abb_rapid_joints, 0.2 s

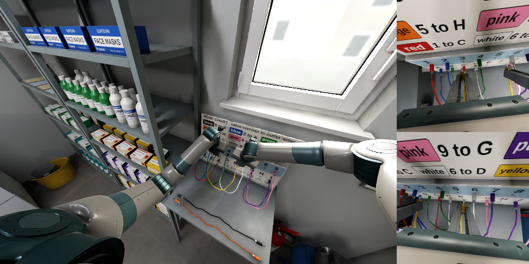R joints 87 14 -118 88 -123 51 -74, 715 -3 1017, 44 12 -89, -16 -96 -21, 12. L joints 37 11 -27 91 18 -96 23, 734 145 1029, 41 -5 -91, -10 -100 1, 12. Torso joints 934. Base. Camera 139 33 1672, 73 29 -62, 37 -93 0
T_ROB_R: MoveAbsJ [87.3,13.6,-118.2,88.4,-123.2,51.3,-74.3], vmax, fine, tool0;
T_ROB_R: g_MoveTo 12.5;
T_ROB_L: MoveAbsJ [37.2,11.0,-27.5,91.3,18.2,-95.8,23.0], vmax, fine, tool0;
T_ROB_L: g_MoveTo 12.2;
Set_torso [934.4];
Set_base [0.0,0.0,0.0];

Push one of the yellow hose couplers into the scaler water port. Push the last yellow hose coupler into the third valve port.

T_ROB_R: MoveAbsJ [82.3,10.1,-119.2,80.3,-125.2,47.7,-76.9], vmax, fine, tool0;
T_ROB_R: g_MoveTo 0.1;
T_ROB_L: MoveAbsJ [37.6,10.6,-28.5,88.3,18.0,-92.9,21.1], vmax, fine, tool0;
T_ROB_L: g_MoveTo 0.5;
Set_base [-0.1,0.0,0.0];
